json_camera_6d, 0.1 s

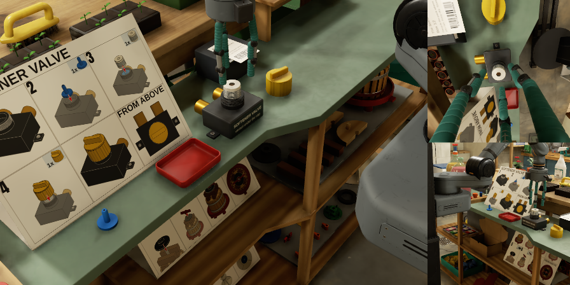R 43 -159 1083, 6 76 64, 99 3 -13, 62. Base. Camera 712, -6 -77 -64
{"arm": {"position": [0.043, -0.159, 1.083], "rotation": [0.113, -0.644, 0.757, 0.992, 0.025, -0.126], "gripper": 0.062}, "base": [0.000, 0.000, 0.000]}

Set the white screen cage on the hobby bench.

{"arm": {"position": [0.040, -0.155, 1.083], "rotation": [0.115, -0.640, 0.760, 0.992, 0.029, -0.126], "gripper": 0.062}, "base": [0.000, 0.000, 0.000]}
